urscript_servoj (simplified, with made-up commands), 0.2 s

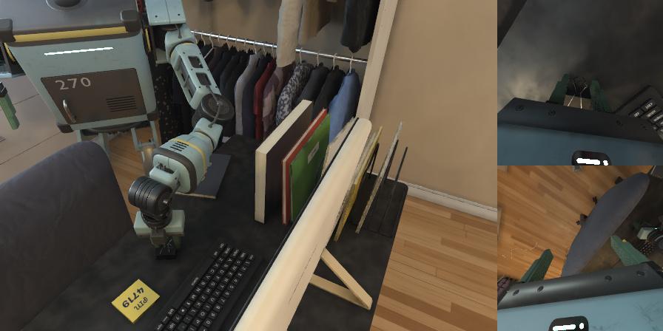R joints 134 40 -84 108 -71 102 -110, 448 -172 359, 0 0 -100, 0 100 0, 110. L joints 86 16 -69 63 64 -96 28, 560 142 16, -17 5 -98, 24 97 0, 40. Torso joints 414. Camera 1171 187 716, -76 22 -61, 28 96 0
right: servoj([2.3340, 0.7019, -1.4637, 1.8821, -1.2452, 1.7822, -1.9121])
right: rq_move(0)
left: servoj([1.5003, 0.2837, -1.1990, 1.0985, 1.1137, -1.6749, 0.4930])
left: rq_move(162)
set_torso([0.414])

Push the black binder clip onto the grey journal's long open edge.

left: rq_move(173)
